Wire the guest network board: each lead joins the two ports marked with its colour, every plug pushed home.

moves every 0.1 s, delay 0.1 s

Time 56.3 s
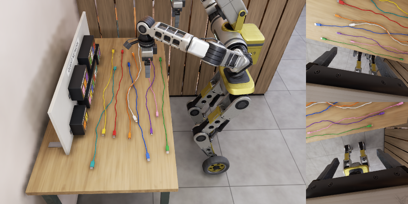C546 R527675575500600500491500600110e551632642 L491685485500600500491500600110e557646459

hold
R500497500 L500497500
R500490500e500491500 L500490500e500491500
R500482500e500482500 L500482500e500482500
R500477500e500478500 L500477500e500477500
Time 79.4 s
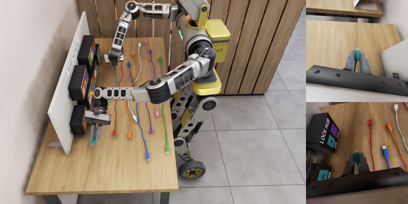C546 R433745580477571567595500533016e466670604 L432740427480571432404500528016e504674436

R496501508500481500500 L504494551500515500500
R496501509500481500500 L505495552500515500500
R498502509500481500500 L504494553500515500500e492492509
R499501508500481500500e505496524 L504494553501515499500
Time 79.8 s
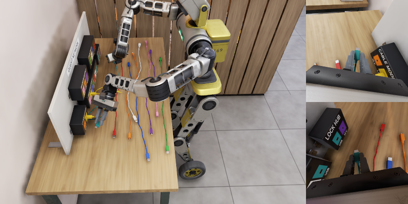C546 R431746584459571557581500558016e468666612 L434737449465570438413500549016e502672438

R499501507500481499500e506501527 L505495553501515499500
R499501508500481500500e507501526 L505495553500514500500
R501501507500481500500e509503528 L504494552500514500500
R502501507500481500500e511503530 L504493552500515500500
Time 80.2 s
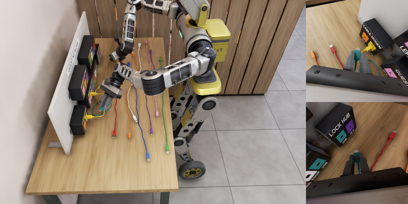C546 R431746587444571543561500579016e471666624 L436734472453571447426500567016e496669445

R502500507500481500500e513500530 L504492552500515500500
R502500507500481500500e515501531 L504491553500515500500
R502501506500482500500e517505533 L504490553500515500500
R502501506500482500500e519508531 L505490553500515500500
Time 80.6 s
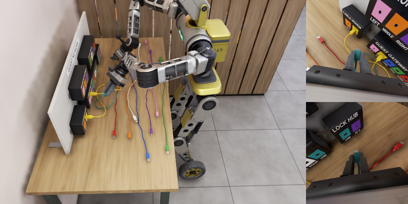C546 R432746590434571526536500593016e477668637 L437731495442571459443500582016e491668455

R501500506500482500500e522508532 L505490554501515500500
R500500505500483500500e523508531 L505489554501515500500
R498500504500485500500e521509525 L505489554500515500500
R495501504500487500500e519508521 L505490553500515500500
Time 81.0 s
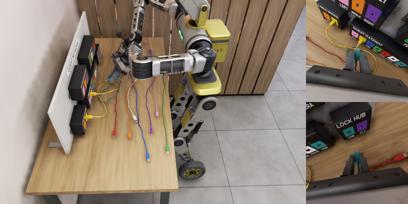C546 R432746592430571508511500599016e486671650 L439726519434571474463500593016e486665467

R490502503500489500500e514509514 L506490551500514500500
R484501502500491500500e509508510 L506489549500514500500
R477501501e501506502 L506491545500513500500
R471500500e493502494 L506492540501511500500
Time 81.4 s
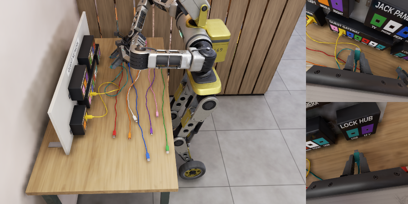C546 R427747593430571497496500600016e490675654 L441721541430571488483500599016e483664479

R475500499 L506494532501509500500
R483499499 L504495525500507500500
R491499500 L503498514500504500500
hold
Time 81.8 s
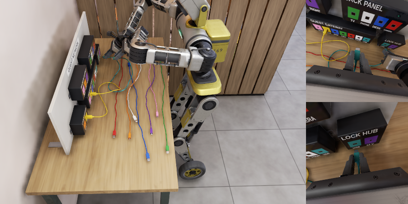C546 R417747593430571497496500600016e487675651 L443719554429571497495500600016e483663486

L500500500
hold
hold
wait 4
R496500500
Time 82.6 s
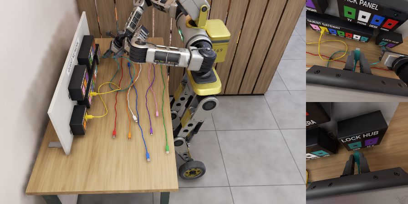C546 R417747593429571497496500600016e487675651 L443719554429571497496500600016e483663486

R493501499499499500500
R492501499
R493500500
R494499500
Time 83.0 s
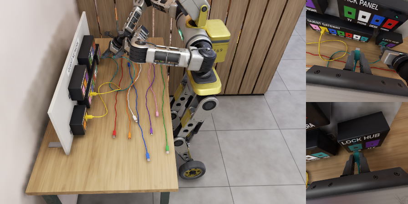C546 R414747593430571496495501600016e486675650 L443719554429571497496500600016e483663486

R493499499
R492500500500500501500
R491500500500500502500
R488500500
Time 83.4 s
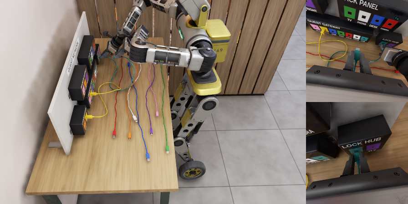C546 R412747593429571496495501600016e485675649 L444719554429571497496500600016e483663486

R485500500500500502500
R484500500
R483500500500500503500
R485500500
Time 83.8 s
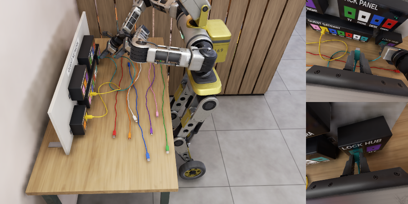C546 R411747593430571496495501600016e484675648 L444719554429571497496500600016e483663486

hold
R491500500500500502500
R496500500
R498500500500500501500
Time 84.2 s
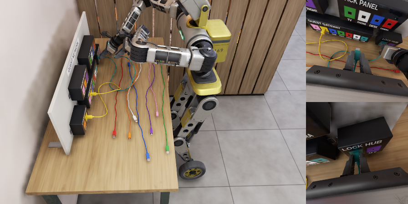C546 R411747593429571496495500600016e485675648 L443719554429571497496500600016e483663486

R499500499
R499500499
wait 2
R500500499500500500512 L500508501
L500517502
